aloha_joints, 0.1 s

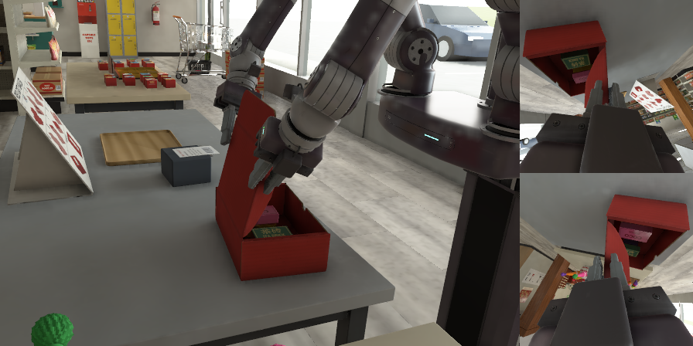R joints 8 26 33 89 66 40 13, 513 -117 189, 26 55 -79, -92 -12 -38, 18. L joints 9 27 31 90 65 41 12, 512 128 189, 26 -56 -79, 92 -12 38, 17. Torso joints 759. Base. Camera 716 832 472, -26 -90 -34, -96 26 4
[0.161, 0.471, 0.539, 1.578, 1.141, 0.707, 0.214, 0.18, 0.131, 0.449, 0.574, 1.562, 1.155, 0.691, 0.227, 0.19, 0.759, 0.000, 0.000, 0.000]

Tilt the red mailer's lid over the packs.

[0.166, 0.351, 0.711, 1.647, 1.409, 0.641, -0.067, 0.17, 0.130, 0.320, 0.758, 1.624, 1.439, 0.622, -0.065, 0.17, 0.759, 0.000, 0.000, 0.000]
